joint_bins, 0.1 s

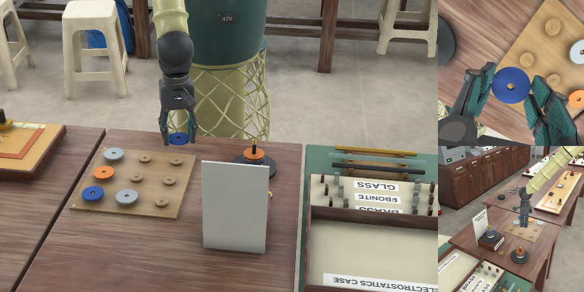R joints 142 3 1 103 -5 -40 2, 752 -239 138, 0 -1 -100, 0 -100 1, 53. Torso joints 630. Base. Camera 1991 -374 935, -82 16 -56, 19 98 0

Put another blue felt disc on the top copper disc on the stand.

128 122 132 127 131 128 133 97 128 128 128 128
